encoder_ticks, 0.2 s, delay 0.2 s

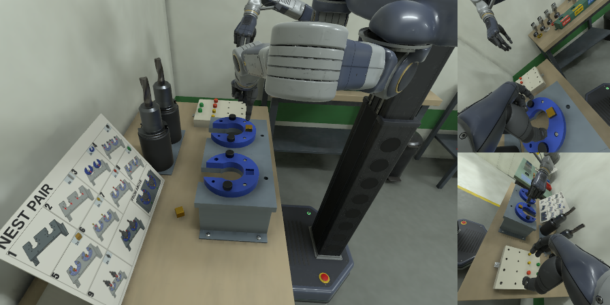R joints 96 79 -73 100 116 -92 -62, 339 -364 291, 0 0 -100, 35 94 0, 52, tips 14 13 124, 23 80 125, 6 80 125, -10 40 66, -22 40 59. L joints 40 104 -104 117 112 -36 -25, 337 12 237, 0 -2 -100, -1 100 -2, 46, tips 15 -6 125, 15 -90 125, 6 -43 74, -10 -41 66, -22 -39 60. Torso joints 623. Base. Camera 379 738 656, 1 -77 -64, -100 -5 3
3144,2952,1215,3189,3373,997,1339,52,14,13,124,23,80,125,6,80,125,-10,40,66,-22,40,59,2499,3226,868,3377,3319,1643,1769,46,15,-6,125,15,-90,125,6,-43,74,-10,-41,66,-22,-39,60,623,0,0,2048

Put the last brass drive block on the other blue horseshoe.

3143,2954,1217,3187,3375,996,1340,52,14,13,124,23,80,125,6,80,125,-10,40,66,-21,40,60,2630,3147,939,3270,3405,1474,1602,32,15,-16,124,15,-77,125,6,-43,74,-10,-41,66,-21,-39,59,621,0,0,2048
